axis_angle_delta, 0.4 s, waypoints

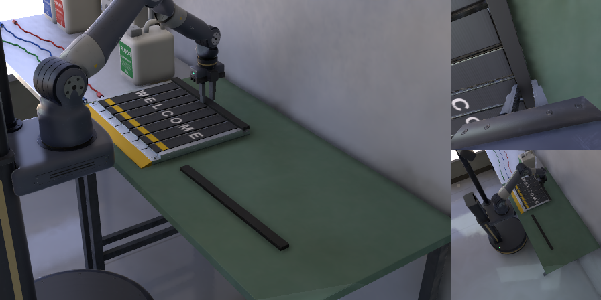R 621 137 40, 0 -1 -100, 100 -1 0, 27. Base. Camera -513 -1577 1026, 50 71 -50, 82 -57 2

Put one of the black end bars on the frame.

position: -0.1 -0.1 -0.3; rotation: 0.42 -0.21 0.88 0.6; gripper: 0.0
base: 0.0 0.1 0.0
